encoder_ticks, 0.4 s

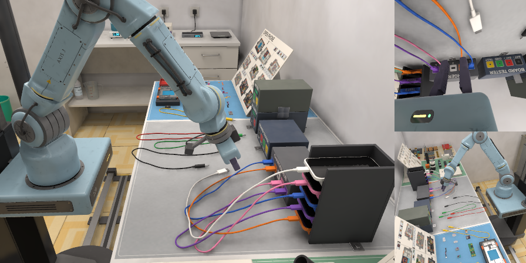R joints 22 31 12 114 11 14 -39, 587 -89 67, 42 6 -90, -16 99 0, 22. Torso joints 489. Base. Camera 461 -761 532, 4 87 -48, 100 -4 0
2295,2396,2181,3348,2171,2210,1606,22,489,0,0,2048

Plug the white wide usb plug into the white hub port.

2320,2358,2241,3467,2200,2125,1605,22,489,0,0,2048
